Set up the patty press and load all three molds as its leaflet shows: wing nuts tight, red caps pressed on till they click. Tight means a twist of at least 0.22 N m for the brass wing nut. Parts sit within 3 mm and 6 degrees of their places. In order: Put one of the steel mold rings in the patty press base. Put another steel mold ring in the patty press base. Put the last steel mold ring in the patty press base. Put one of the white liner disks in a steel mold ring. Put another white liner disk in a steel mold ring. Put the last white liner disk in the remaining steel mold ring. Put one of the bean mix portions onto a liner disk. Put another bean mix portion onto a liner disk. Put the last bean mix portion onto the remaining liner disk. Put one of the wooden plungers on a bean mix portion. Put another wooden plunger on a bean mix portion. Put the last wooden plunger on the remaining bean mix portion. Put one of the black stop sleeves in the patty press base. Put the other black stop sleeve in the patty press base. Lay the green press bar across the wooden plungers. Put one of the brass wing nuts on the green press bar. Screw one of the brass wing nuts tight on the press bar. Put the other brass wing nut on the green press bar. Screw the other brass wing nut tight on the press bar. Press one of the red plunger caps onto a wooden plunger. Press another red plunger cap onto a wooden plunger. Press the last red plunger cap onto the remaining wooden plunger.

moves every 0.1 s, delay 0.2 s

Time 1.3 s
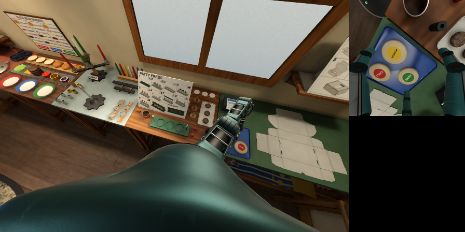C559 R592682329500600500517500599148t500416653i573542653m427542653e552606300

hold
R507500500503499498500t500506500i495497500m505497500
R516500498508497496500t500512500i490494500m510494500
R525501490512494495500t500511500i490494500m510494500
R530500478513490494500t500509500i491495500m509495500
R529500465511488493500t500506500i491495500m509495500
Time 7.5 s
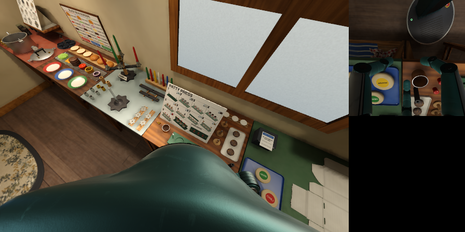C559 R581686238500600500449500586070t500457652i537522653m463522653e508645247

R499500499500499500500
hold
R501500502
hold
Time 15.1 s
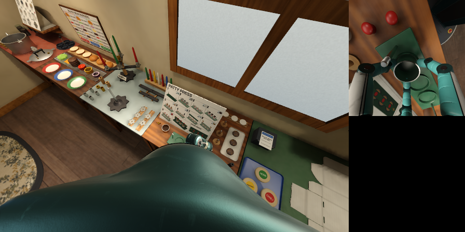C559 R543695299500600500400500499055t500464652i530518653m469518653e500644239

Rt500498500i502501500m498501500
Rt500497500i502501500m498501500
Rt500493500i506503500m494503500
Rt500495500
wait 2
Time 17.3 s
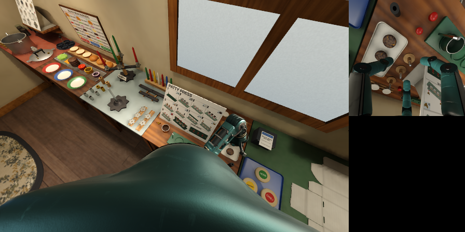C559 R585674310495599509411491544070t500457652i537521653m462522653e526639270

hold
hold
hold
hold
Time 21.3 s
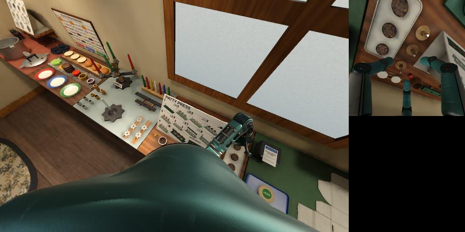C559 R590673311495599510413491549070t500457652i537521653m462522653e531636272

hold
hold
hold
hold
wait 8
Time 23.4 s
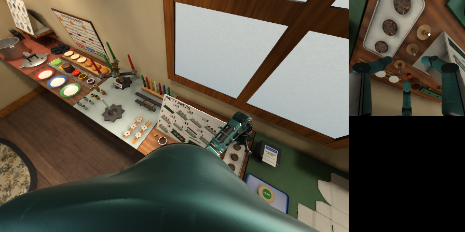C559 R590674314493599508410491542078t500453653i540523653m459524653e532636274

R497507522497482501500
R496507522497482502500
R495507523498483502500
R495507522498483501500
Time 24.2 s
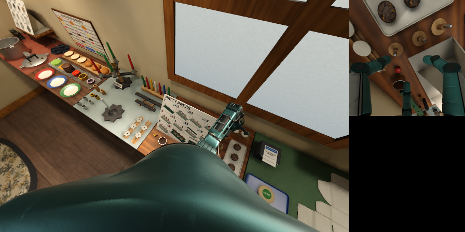C559 R586680334488599493401488488082t500451652i543525653m458525653e534629286

R492507521498483501500
R492507521497482501500
R492506521497483501500
R491506520497483501500
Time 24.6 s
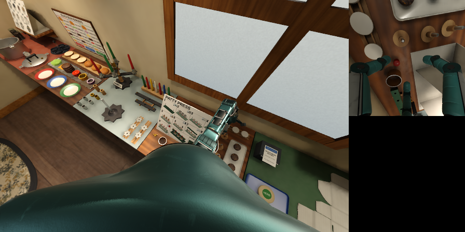C559 R583683343490598485408485463082t500451652i543525653m458525653e534625292

R490507520497482502500
R490507519498483502500
R491507517498484501500
R492506514498486500500
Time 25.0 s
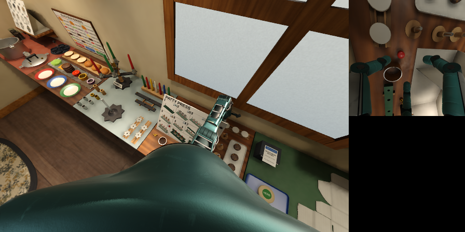C559 R579687352493597477422480440082t500451652i543525653m458525653e535620299

R493505510499490500500
R496503505500495500500
hold
hold
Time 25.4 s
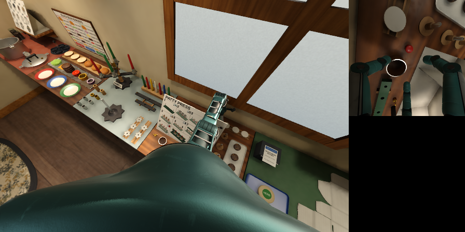C559 R576689356497596473434478428082t500451652i543525653m458525653e534617303

hold
hold
hold
R500505500
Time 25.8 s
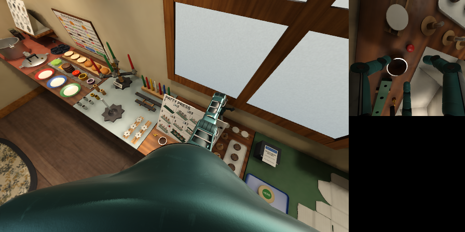C559 R576689357497596473435478428082t500451652i543525653m458525653e534617303

R501511500
R501514500
R500514500
R500512500
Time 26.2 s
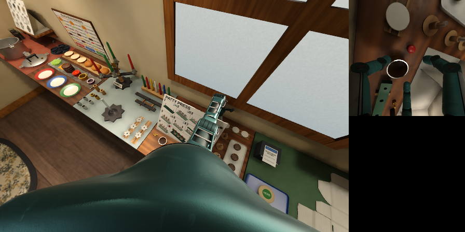C559 R576692357497596473435478428082t500451652i543525653m458525653e535616304

R500509501500500500500
R500505500
hold
R500501500
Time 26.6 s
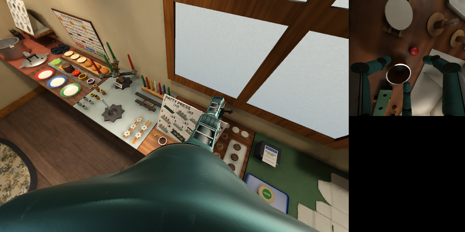C559 R576697357496596473435477428082t500451652i543525653m458525653e537611307

hold
hold
Rt500503500i498499500m502499500
Rt500508500i493496500m507496500
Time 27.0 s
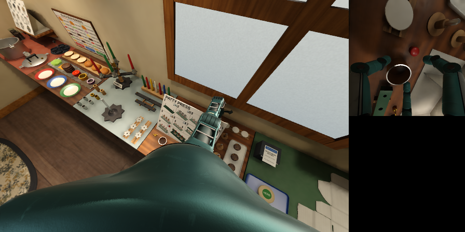C559 R576697357497596473435478428082t500451652i543525653m458525653e537610307

Rt500501500i498499500m502499500
Rt500505499i493496499m507496499
Rt500502500i498499500m502499500
Rt500505500i495497500m505497500
Rt500504500i496498500m499500500
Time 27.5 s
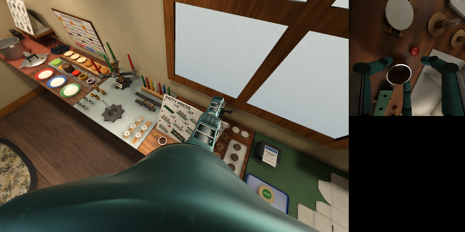C559 R576697357497596473435478428070t500456652i537521652m463522652e537610307

Ri495497499m505497499
Rt500507498i491495497m511494497
Rt500510497i488493496m516491495
R500498500m515492496
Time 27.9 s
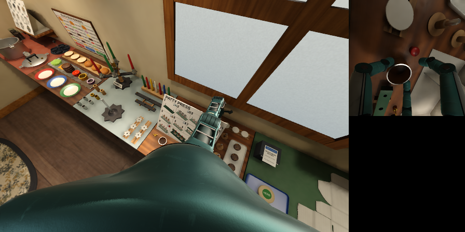C559 R576697357497596473435478428065t500459652i533519652m463521653e537610307

R501489499t500513497i493496498m516491496
R503479496500501500500
R510476485501505500500
R518475473503509499500
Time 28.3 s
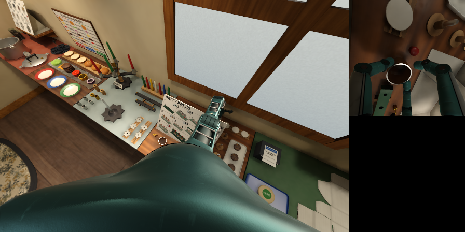C559 R576695357497596473435478428054t500459652i522513649m466520652e536613305

R521478464504511499500
R521480459504511499500t500512498i501500501m514492497
R520482457503511498500t500511498
R518484457503511498500i501501501m513492497
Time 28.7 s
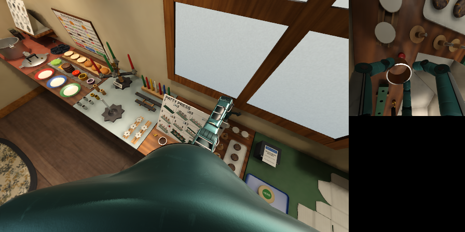C559 R583685347495597478426482435052t500460652i520512648m466520652e535624293

R516489462502509499500t500509498i503501501m512493497
R513494469501507499500t500507498i504502501m510494497
R508497483t500506499i505503502m508495498
R503499495500501500500
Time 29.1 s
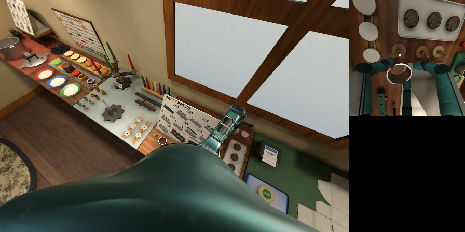C559 R591678327494599485416487447054t500460652i522513650m465520653e535632279

R500500500t500510498i499500499m511494497
Rt500512497i496498498m513493496
B499500500
B490500500
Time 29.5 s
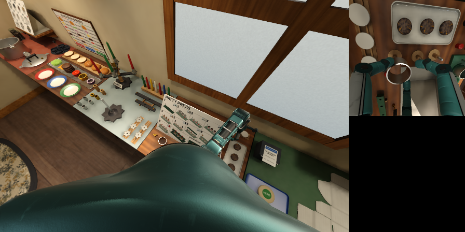C559 R592678324494599485415487449057t500459653i525515651m466520652e535633278

Rt500511498 B475500500
B461500500
Rt500510498i501501501m511493497 B454500499
B454500499
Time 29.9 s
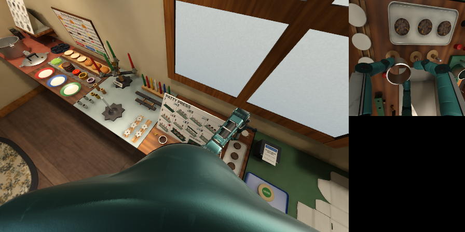C559 R592679323494599484415487449054t500460652i522513649m466520652e534632276

Rt500509498i502501501m510494498 B462500499
Rt500508498m509494498 B477500500
Ri502501500m509495498
hold
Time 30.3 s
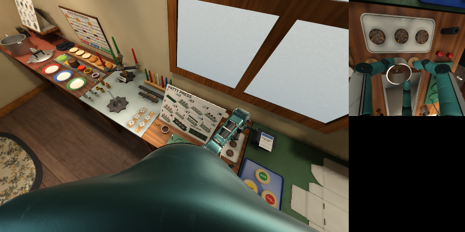C559 R593677325494599486415488449055t500459653i523513650m465520652e535633281

Rm509494498
Rt500509498i499499500m511493497
Rt500511497i497498499m513492496
Rm514492496
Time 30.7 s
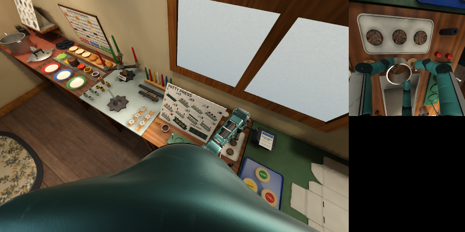C559 R592678323494599485415487449057t500459652i525514650m465520653e534633277

Rm513492497
Rt500510498i500500501m512493497
Rt500509498i501501501m511493497
Rm511493497
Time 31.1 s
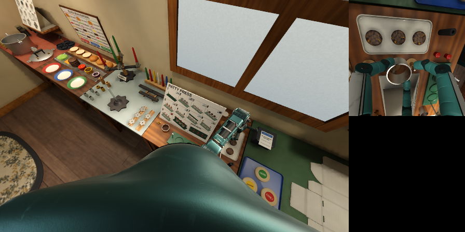C559 R592678324494599485415487449054t500460652i522513649m465520653e535633279

R494498495t500508498i502501500m510494497
R484498489t500507499m509494498
R472498484499499500500i502501501
R461498479498498500500t500509498i500500499m511493497
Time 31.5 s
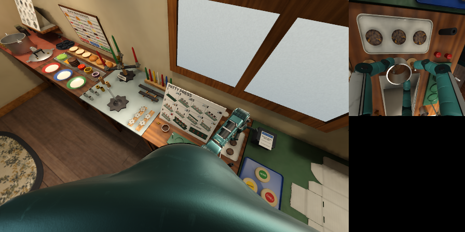C559 R590678323494599485415487449056t500460652i524514650m465520652e532634276

R454498478498497500500t500510498i499499500m512493497
R451498480498496500500m511493497
R450500485498494501500i499499500m512493497
R449503492498493502500m511493497
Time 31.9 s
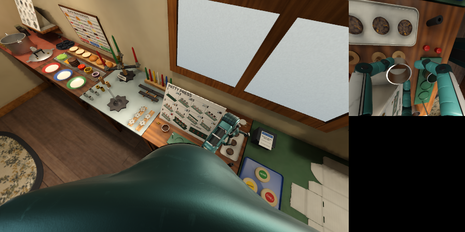C559 R573677314496598483417487446056t500459652i524514650m465520652e519641266

R448506498497492503500t500509498i501500500m510493497
R448507501497491503500t500508498i502501500m510494498
R449509499497490503500m509494498
R452513493497491503500m509494498
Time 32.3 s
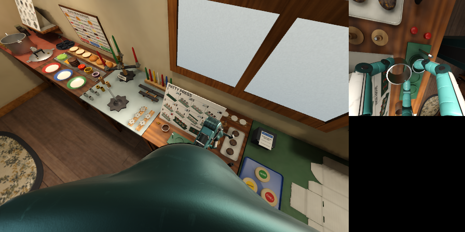C559 R553678311496598480422484439055t500460652i523513650m465520652e510644259

R460515489498492502500t500509498i499500500m511493497
R471514487498493502500t500510497i497498499m513492496
R482511489498496502500t500511497m514492496
R493506495m513492496
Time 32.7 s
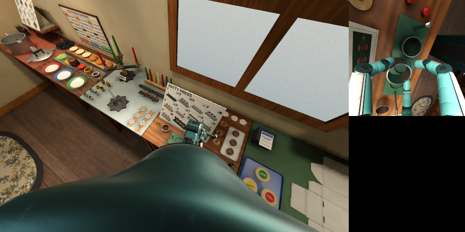C559 R533683308497597475432480429057t500460652i525514650m465520653e504645250

Rt500510498m512492497
hold
Ri501500500m512493497
hold
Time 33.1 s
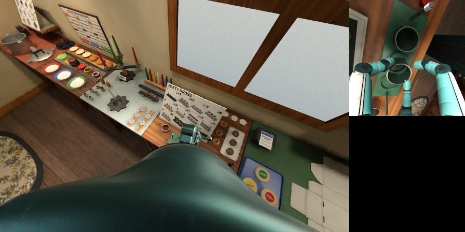C559 R528686305496596473435477427054t500460652i522513649m465520652e503645246

Rt500509498i501501501m511493497
hold
hold
R499505500500500499500
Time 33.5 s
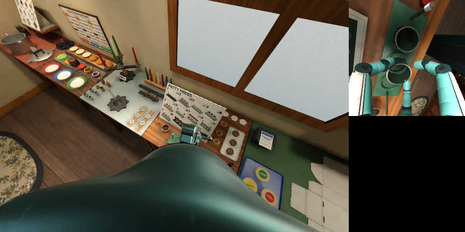C559 R528686305496596473435477428055t500460652i523513650m465520652e503645246

R498510499501500498500
R498511499
R499510500
R500508500
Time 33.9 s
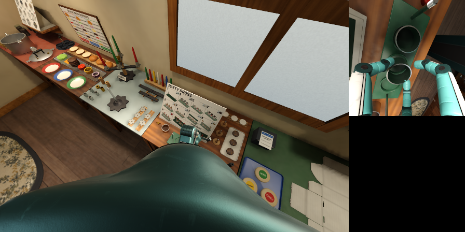C559 R528689305498596474435479427055t500460652i523513650m465520652e503645245

R500506500
R500504500
hold
hold
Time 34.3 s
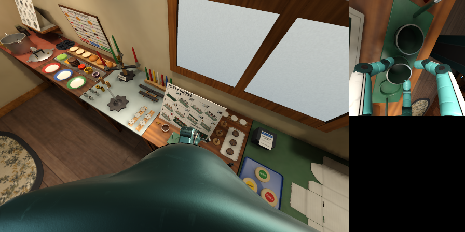C559 R528693305498597474435479427055t500459652i523513650m465520652e502645244

hold
Rt500505499m505496499
Rt500501500m501500500
Rt500499500i501501500m499500500
Rt500499500i502501500m499501500
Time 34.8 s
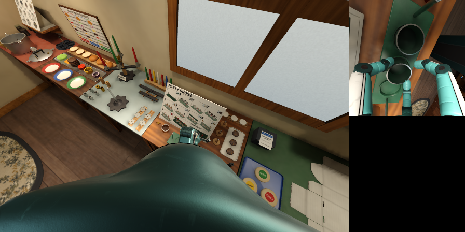C559 R528693305498597474435479427056t500459652i523513650m465520652e502645244

R500500500t500498500i503502500m498501500
Rt500498500i503502500m498501500
Rt500491500i513507502m493504500
Ri515509502
Rt500495500i513508502
Rt500501500i508505501m498501500
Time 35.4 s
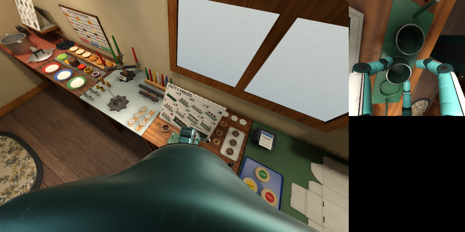C559 R528693305498597474435479427071t500452653i532518651m460523653e502645244

Rt500502500i504502500
hold
hold
hold
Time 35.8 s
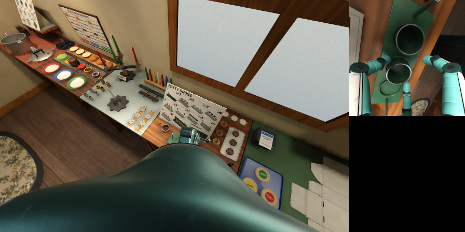C559 R528693305498597474435479427082t500450653i542525652m457525653e502645244

R499487501t500505500i496498500m504497500
R497473503
R487468512502499500500t500505500i496498500
R476470522504499500500i497498500m503498500
R470472528505500500500t500507499i492495499m508495499
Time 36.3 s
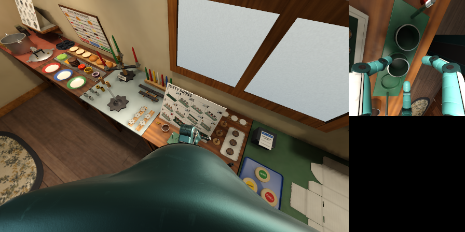C559 R526685306498597475435480427075t500455653i540523652m460523653e503645245

R467476531505500500500t500502500i498499500m502499500
R465484533505500500500t500499500i501500500m499500500
R463492534506500500500
R462498534507499500500
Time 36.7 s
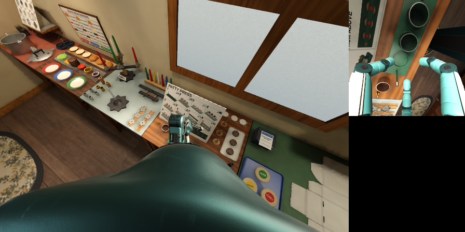C559 R511673321499599484435487425066t500458652i536521652m464521652e503644258

R462502534507499500500
R463507534507500500500
R465513532506500500500
R473525525505499501500
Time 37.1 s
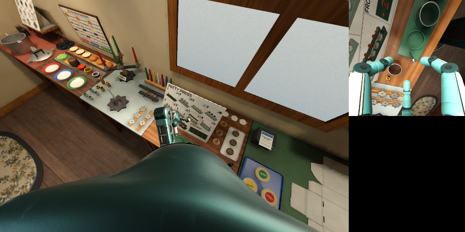C559 R494674336500600494436495424070t500457652i537521652m463522653e498642268

R482536517504499501500
R489536510
R494528506502500500500
R498515502
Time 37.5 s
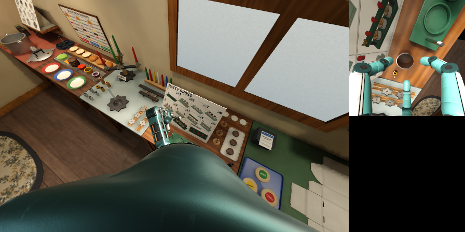C559 R485687345500600498436499423070t500457652i537521652m463522653e495641271

R500505500
hold
hold
hold
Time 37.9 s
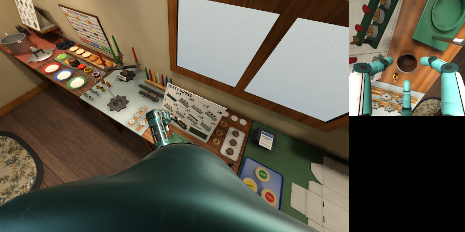C559 R484691346500600500436500423070t500457652i537521652m463522653e495641271

R501506499
R502511499
R502514499
R501514500
R500513500
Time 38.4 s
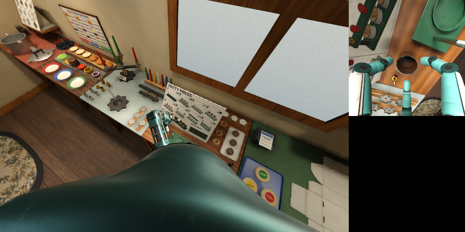C559 R485695345500600500436500423070t500457652i537521652m463522653e495642270

R500510500
hold
hold
hold
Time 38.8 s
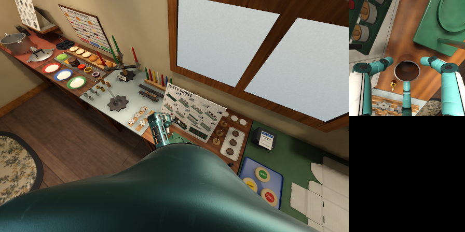C559 R485699345500600500436500423070t500457652i537521652m463522653e495642270

Rt500505500i496498500m504497500
hold
Rt500505500i496498500m504497500
Rt500505500i496498500m504497500
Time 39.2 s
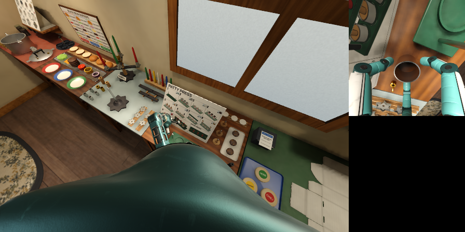C559 R485700345500600500436500423064t500460652i535520652m465520653e495642270

Rt500505500i496498500m504497500
Rt500505500i496498500m505497500
Rt500501500i496498500m499500500
Rt500503499i497498499m504497499
